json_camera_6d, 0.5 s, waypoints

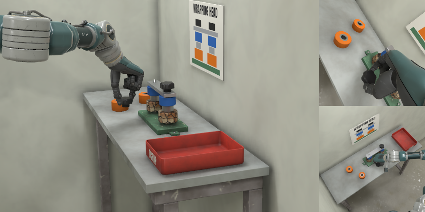R -97 -21 1535, 3 97 26, 67 -21 72, 17, tips 15 24 124, 16 67 125, 6 45 63, -10 42 56, -22 42 51. Base. Camera 455, -3 -96 -26
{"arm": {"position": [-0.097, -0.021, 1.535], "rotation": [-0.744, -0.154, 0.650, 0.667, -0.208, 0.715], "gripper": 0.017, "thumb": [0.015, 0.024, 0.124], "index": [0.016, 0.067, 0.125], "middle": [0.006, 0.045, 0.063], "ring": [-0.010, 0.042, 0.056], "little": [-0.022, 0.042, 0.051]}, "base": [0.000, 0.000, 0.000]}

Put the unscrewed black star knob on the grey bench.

{"arm": {"position": [-0.104, 0.030, 1.543], "rotation": [-0.602, -0.190, 0.775, 0.798, -0.177, 0.576], "gripper": 0.003, "thumb": [0.015, 0.026, 0.124], "index": [0.016, 0.065, 0.125], "middle": [0.006, 0.045, 0.062], "ring": [-0.010, 0.042, 0.056], "little": [-0.022, 0.042, 0.051]}, "base": [0.000, 0.000, -0.001]}
